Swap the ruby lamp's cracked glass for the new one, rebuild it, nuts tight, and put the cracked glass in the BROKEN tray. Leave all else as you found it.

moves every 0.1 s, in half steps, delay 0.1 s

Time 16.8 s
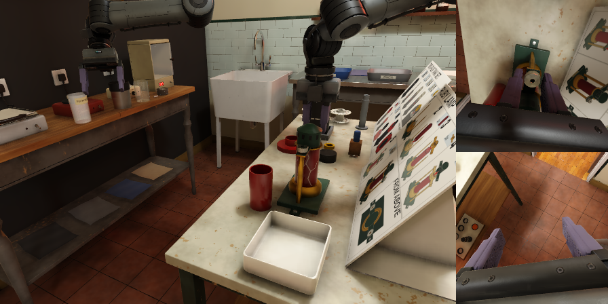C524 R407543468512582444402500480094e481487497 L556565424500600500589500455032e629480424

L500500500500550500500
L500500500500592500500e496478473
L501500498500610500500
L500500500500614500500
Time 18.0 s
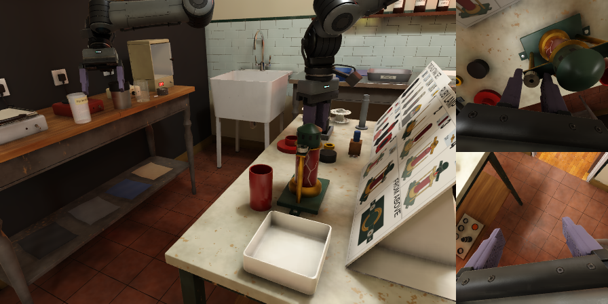C524 R407543468512582444402500479094e481487497 L556565424500600500405500470032e623465409

L500500500500614500500
L500500500500614500500e479470477
L500498500500614500500
L498498499500614500500
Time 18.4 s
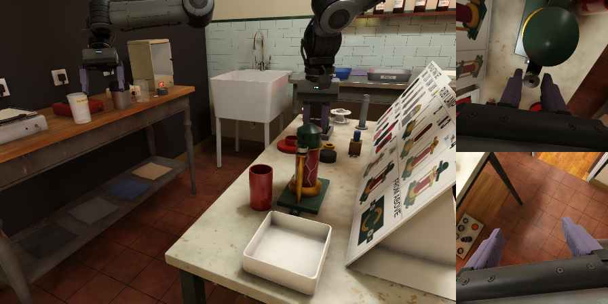C524 R407543468512582444402500479094e481487497 L556566424500600500411500545032e620461406

L500500500500614500500
L500500500500614500500
L500500500500614500500
L500500500500614500500
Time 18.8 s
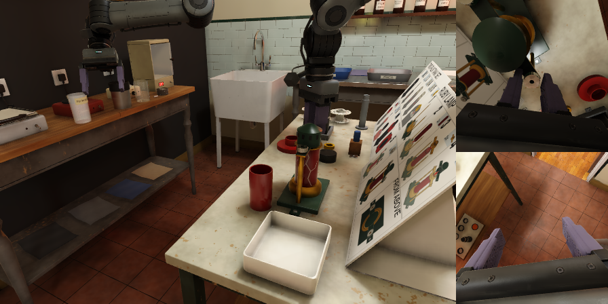C524 R407543468512582444402500479094e481487497 L556565424500600500478500598032e615455402

L500500500500614500500e466464486
L500498500501612498500
L498498499501612498500
L500500500500606500489
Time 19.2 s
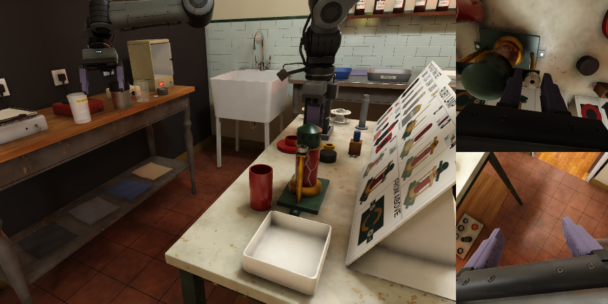C524 R407543468512582444402500480094e481487497 L556565424500600500569500572032e606446399

L500500500500566500500
L500500500500522500500
hold
hold
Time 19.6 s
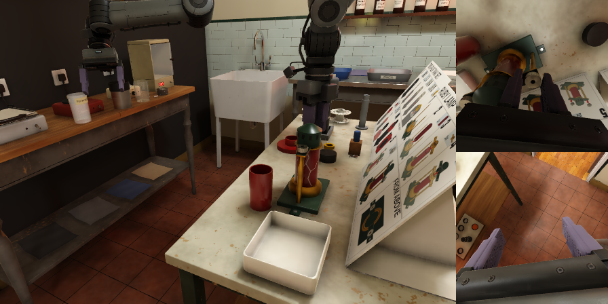C524 R407543468512582444402500480094e481487497 L556565424500600500587500549029e603443398

hold
L498500499500500500494
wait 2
L498500499500450500500
L498500499500400500500
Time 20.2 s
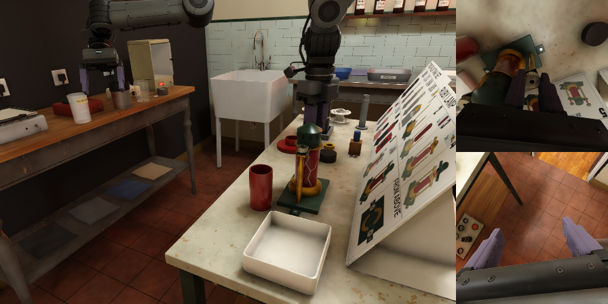C524 R407543468512582444402500480094e481487497 L557565424501600500585500553024e603443398

L498500499499386502500
L498500499499386502500
L498500499499386502500
L498500499499386502500
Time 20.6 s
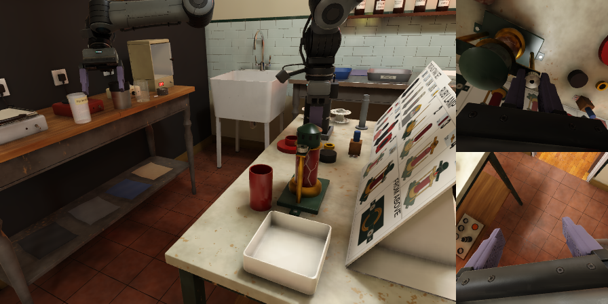C524 R407543468512582444402500480094e481487497 L556565424500600500513500599024e611450400

L500500500500386500500e525526513
L500500500500386500500
L500500500500386500500
L499500502500386500500
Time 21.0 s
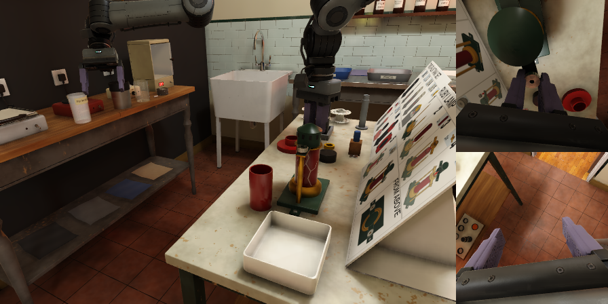C524 R407543468512582444402500480094e481487497 L556565424500600500432500573024e617457403

L499500502500386500500
L499500502500386500500
L499500502500386500500e515522517
L497500501500386500500
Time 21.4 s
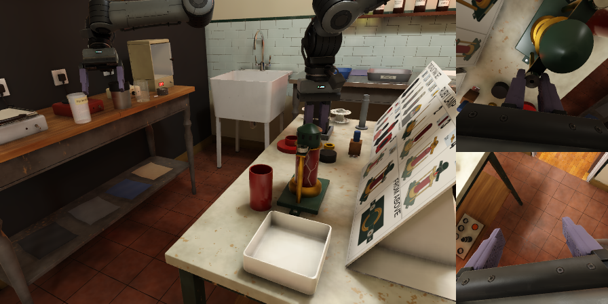C524 R407543468512582444402500479094e481487497 L557565424500600500400500494024e622463408

L497500501500386500500
L497500501500386500500
L497500501500386500500
L497500501500384500500
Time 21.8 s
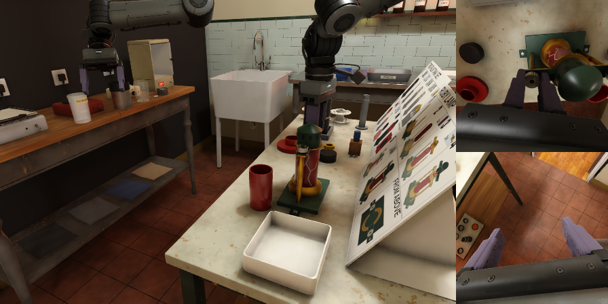C524 R407543468512582444402500479094e481487497 L557565424500600500441500419024e625469412

L497500501499386502500e509522520
L497500501499386502500
L497500501500386500500
L497500501500386500500
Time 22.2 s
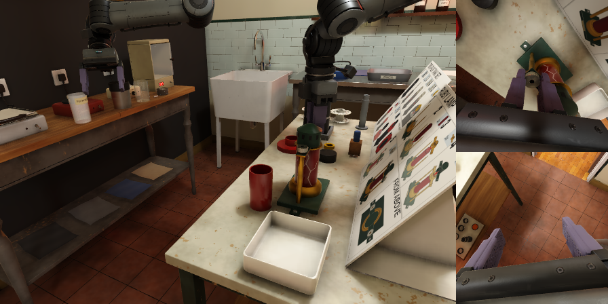C524 R407543468512582444402500479094e481487497 L557565424500600500526500403024e627474417

L497500501500386500500
L498500499499394502510
L498500499499436502508
L498500499500478500500
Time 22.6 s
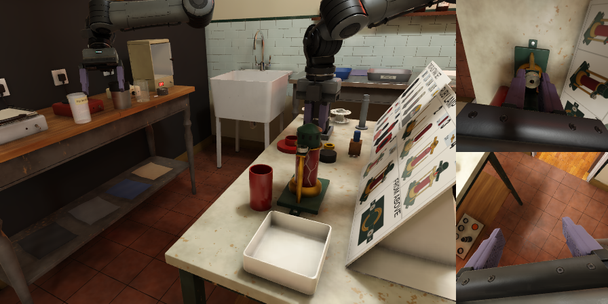C524 R407543469512582444402500479094e481487497 L557565424500600500587500451024e629479424

hold
hold
hold
L500500500500510500500e500494493
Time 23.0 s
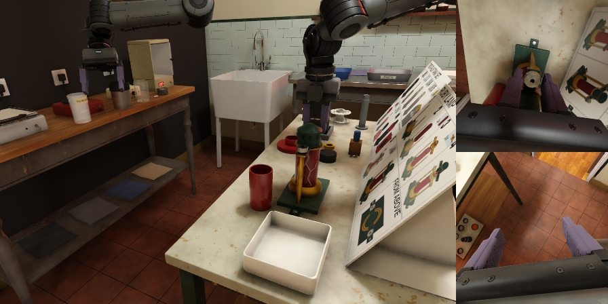C524 R407543468512582444402500480094e481487497 L556565424500600500589500455032e629480424

L500500500500550500500e497484482
L500500500500592500500
L500500500500610500500
L500500500500614500500
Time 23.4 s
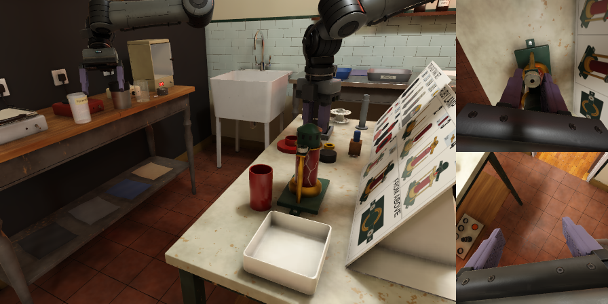C524 R407543468512582444402500480094e481487497 L556565424500600500549500413032e628476420

L500498500500614500500
L500498500500614500500
L500500500500614500500
L500500500500614500500e487472473
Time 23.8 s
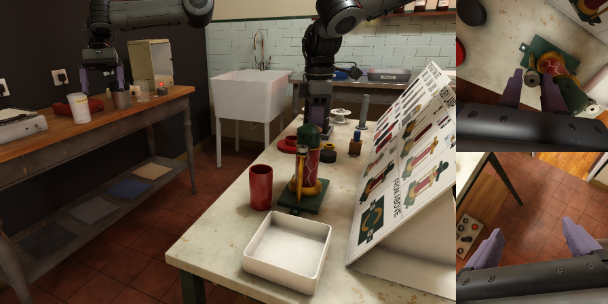C524 R407543468512582444402500479094e481487497 L556565424500600500474500403032e626472416

L500500500500614500500
L500500500500614500500
L500500500500614500500
L500500500500614500500
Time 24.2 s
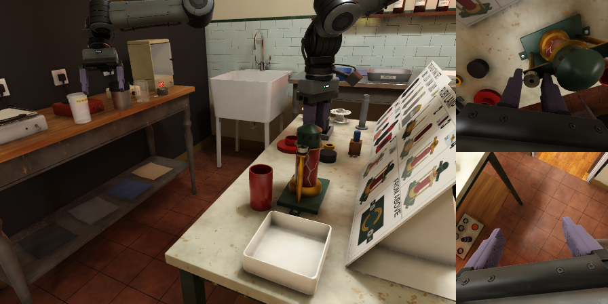C524 R407543468512582444402500479094e481487497 L556565424500600500405500469032e623465409

L500500500500614500500
L500500500500614500500e479470477
L500498500500614500500
L498498499500614500500
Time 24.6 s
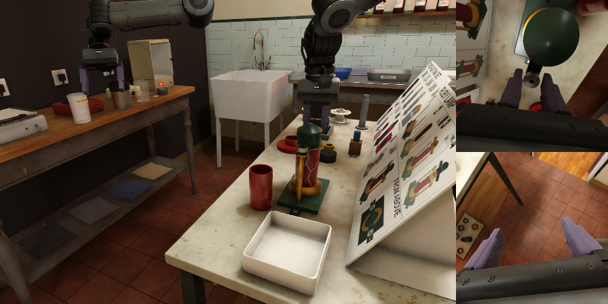C524 R407543468512582444402500479094e481488497 L556565424500600500416500554032e619459405

L500500500500614500500
L500500500500614500500
L500500500500614500500
L500500500500614500500e469466485
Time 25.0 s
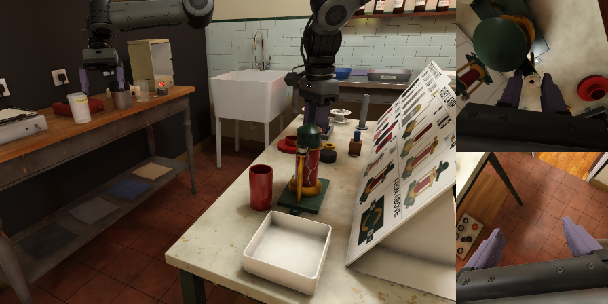C524 R407543468512582444402500479094e481487498 L556565424500600500478500597032e615455402

L500500500500614500500
L498498499500614500500
L500500500500614500500
L500500500500606500489
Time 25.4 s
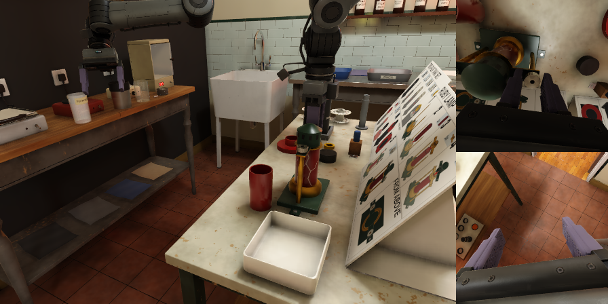C524 R407543468512582444402500480094e481487497 L556565424500600500570500572032e607446399

L500498500500564500500
L500498500500520500500
hold
hold
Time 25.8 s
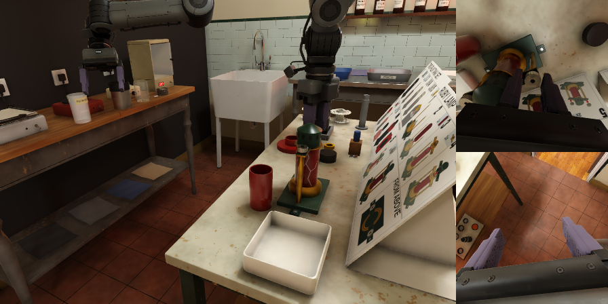C524 R407543468512582444402500479094e481487497 L556565424500600500587500549032e604443398

hold
hold
L498500499500500500500
L498500499500500500494
hold
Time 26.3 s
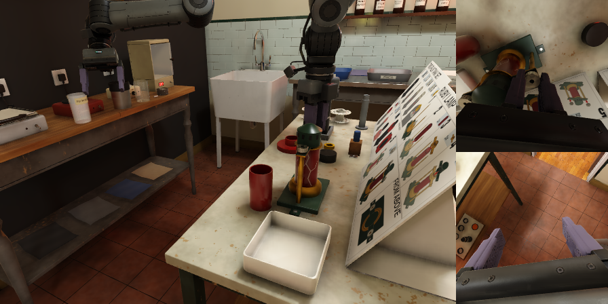C524 R407543468512582444402500480094e481487497 L557565424500600500587500549024e604443398

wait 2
L498500499500452500500
L498500499500402500500
L498500499500386500500
L498500499500386500500
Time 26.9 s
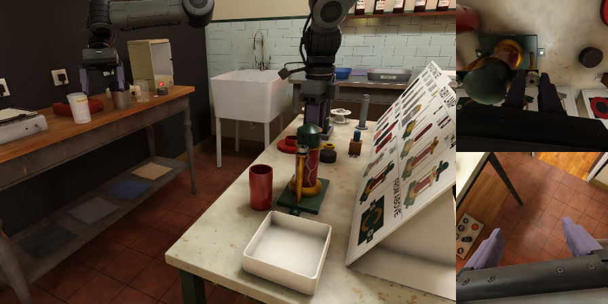C524 R407543468512582444402500479094e481487497 L557565424500600500555500584024e607447399

L498500499499386502500
L498500499499386502500
L498500499500386500500e523526512
L498500499500386500500
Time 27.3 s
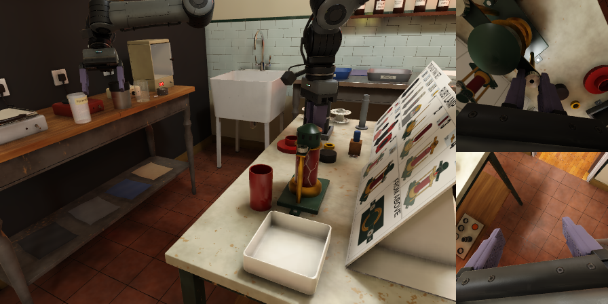C524 R407543469512582444402500479094e481487497 L557565424500600500470500595024e614454402

L497500501500386500500
L497500501499386502500
L497500501499384502500
L497500501500384500500
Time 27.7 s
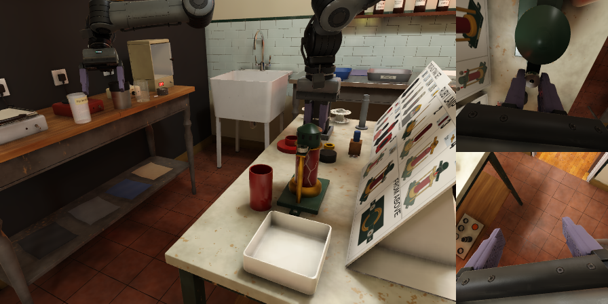C524 R407543468512582444402500479094e481487497 L557565424500600500404500527024e621462407

L497500501500386500500e515522517
L497500501500388500500
L497500501500386500500
L497500501500386500500
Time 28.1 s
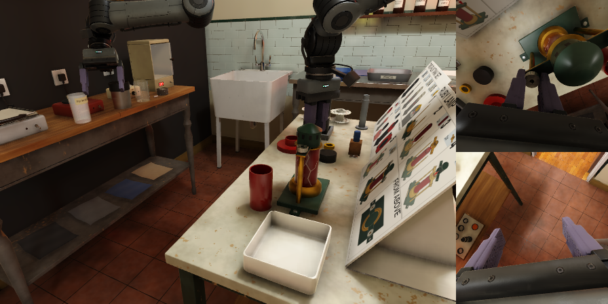C524 R407543468512582444402500480094e481487497 L557565424500600500412500452024e623466410

L497500501499386502500
L497500501499386502500
L497500501500386500500e509520520
L497500501500386500500
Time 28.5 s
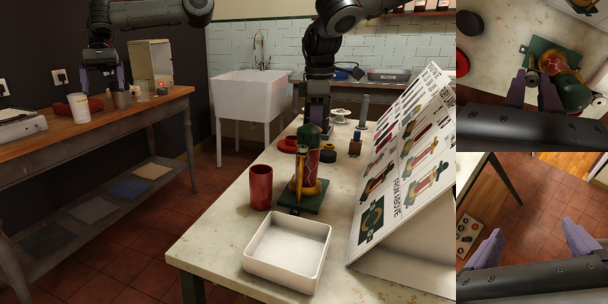C524 R407543469512582444402500480094e481487497 L557565424500600500481500402024e626472415

L497500501499386502500
L497500501499386502500
L497500501500386500500
L498500499500394500510
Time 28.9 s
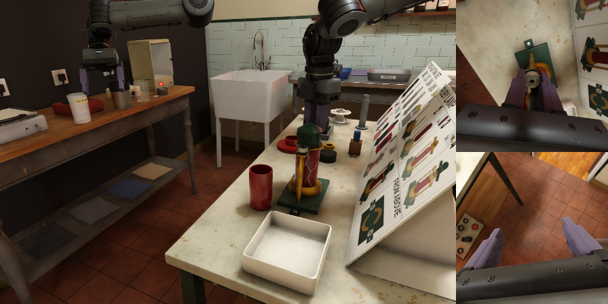C524 R407543468512582444402500480094e481487497 L557565424500600500564500423024e628477421

L498500499499434502508
L498500499499478502500
hold
L501502503500508500500
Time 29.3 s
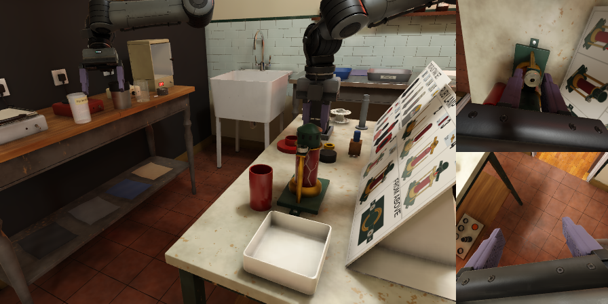C524 R407543468512582444402500480094e481487497 L556565423500600500589500455032e629480424

L501502503500550500500e496486481
L500500500500594500500
L500498496500612500500
L500500500501614498500
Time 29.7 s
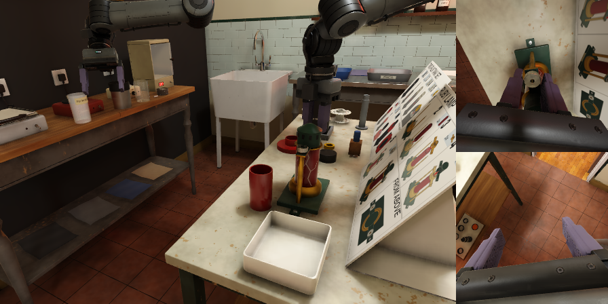C524 R407543468512582444402500479094e481487497 L556565424500600500558500418032e628477421

L499500502500614500500
L499500502500614500500
L502500501500614500500
L498498499500614500500e488472474
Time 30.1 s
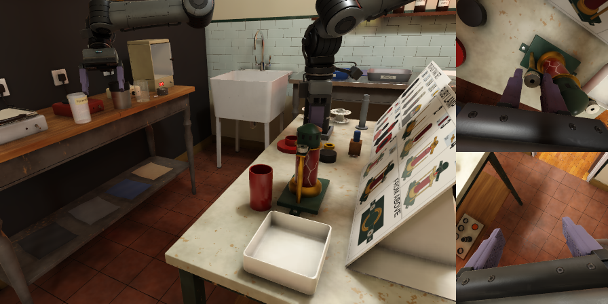C524 R407543468512582444402500479094e481487497 L556565424500600500474500404032e626472416

L501498498500614500500
L500500500500614500500
L502502501500614500500
L500500500500614500500
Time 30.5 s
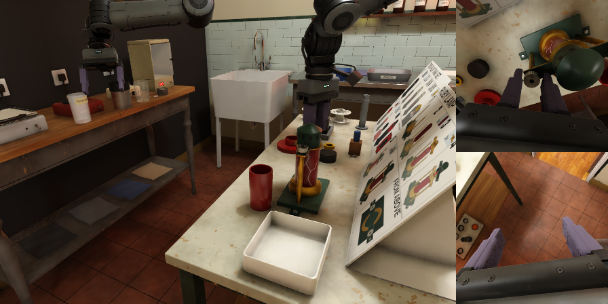C524 R407543468512582444402500480094e481487497 L556565424500600500409500459032e624467411

L498498499500614500500e479470477
L500498500500614500500
L500500500500614500500
L499500502500614500500
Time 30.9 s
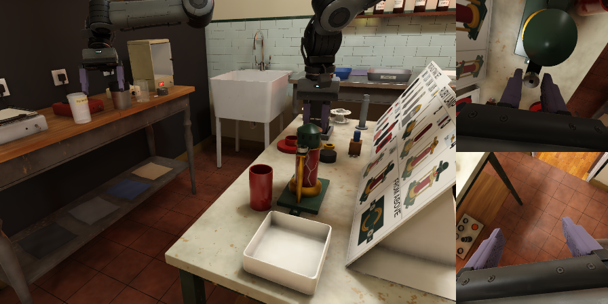C524 R407543468512582444402500480094e481487497 L556565424500600500411500545032e620461406

L500500500500614500500
L500500500500614500500
L500500500500614500500e470468483
L500500500500614500500
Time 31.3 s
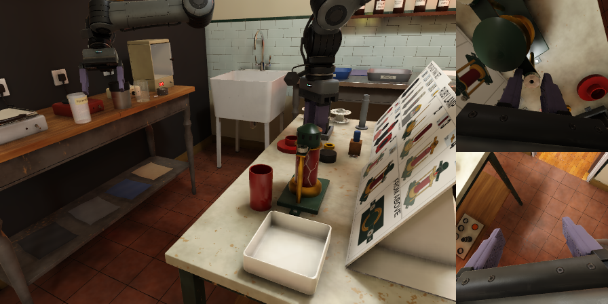C524 R407543468512582444402500479094e481487497 L556565424500600500489500599032e614453401

L499498497500612500500
L500498500500612500500
L500500500500614500500
L500500500500606500489
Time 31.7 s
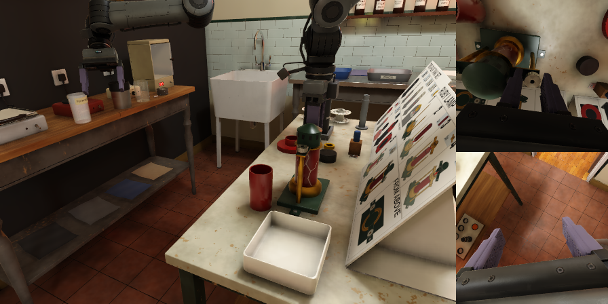C524 R407543468512582444402500479094e481487497 L556565424500600500569500572032e607446399

L500500500500566500500
hold
L502500501501502498500
hold
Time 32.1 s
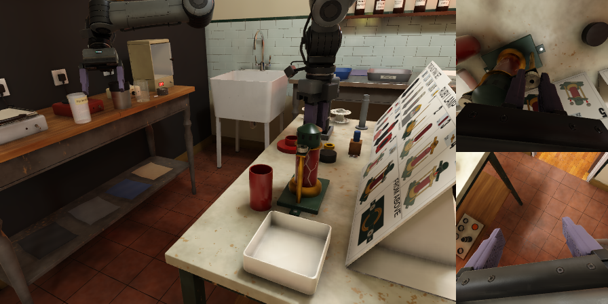C524 R407543468512582444402500479094e481487497 L557565424500600500587500549024e605444398

L498500499500500500495
hold
hold
L497500501500450500500
L497500501500402500500
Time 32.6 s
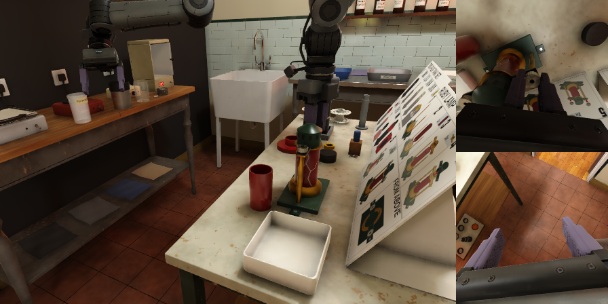C524 R407543468512582444402500480094e481487497 L557565424500600500585500553024e604444398

L497500501500386500500
L497500501499384502500e531528511
L497500501499384502500
L497500501500384500500
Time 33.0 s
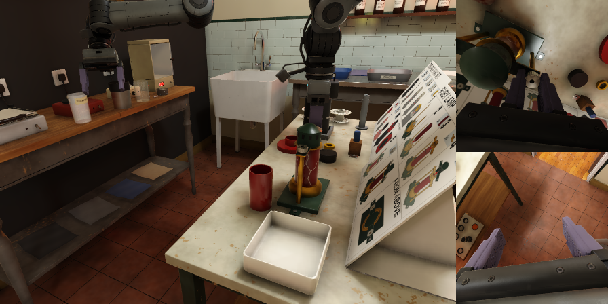C524 R407543468512582444402500480094e481487497 L557565424501600500503500600024e612452401

L497500501499386502500
L497500501499386502500
L497500501500384500500
L497500501500384500500e519524515
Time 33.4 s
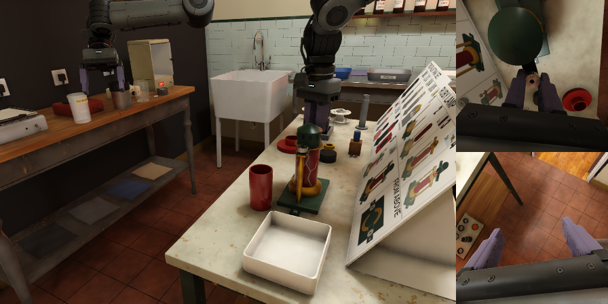C524 R407543468512582444402500480094e481487497 L557565424501600500425500566024e618459405

L497500501499386502500
L497500501499386502500
L497500501500384500500
L497500501502384501500
